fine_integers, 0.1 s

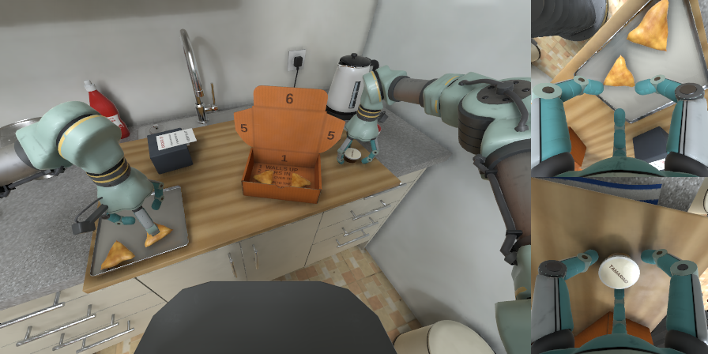R 649 -288 47, 0 0 -100, -100 -2 0, 70, tips 0 -43 147, 37 21 147, -37 21 147. L 369 270 100, 0 0 -100, -21 98 0, 48, tips 0 32 133, 28 -16 133, -28 -16 133. Base. Head 0 47. Camera 106 1 527, 68 0 -73, 0 -100 0
64946,-28846,4733,22415,-21995,7,6990,0,-4276,14691,3727,2147,14661,-3746,2129,14699,36917,26988,9954,-3356,31201,-34,4836,0,3191,13267,2778,-1641,13314,-2814,-1599,13305,0,0,0,-5,8185

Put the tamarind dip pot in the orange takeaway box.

64954,-28845,4708,22419,-22007,0,6875,0,-4034,14691,3539,2060,14663,-3499,2021,14702,36931,26947,9929,-3357,31203,-28,4843,0,3112,13269,2783,-1654,13306,-2778,-1606,13340,0,3,-1,-30,8177
